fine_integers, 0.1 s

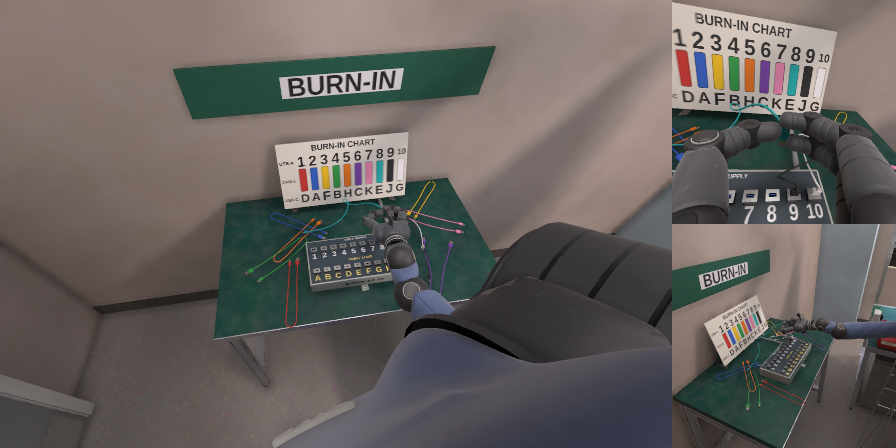R 595 -583 179, 80 -51 -32, -51 -86 8, 2, tips 0 -15 159, 15 4 160, -15 15 161. Base. Head -35 50. Camera 114 -51 952, 53 -36 -77, -57 -82 0
59466,-58251,17938,22185,-5453,15605,174,0,-1477,15931,1517,413,15977,-1517,1482,16095,0,0,0,-6097,8740

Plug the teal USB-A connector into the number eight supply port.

57718,-56770,13710,21814,-5311,15996,0,0,-661,15448,1517,-95,15624,-1517,656,15660,2,-2,-2,-6075,8730
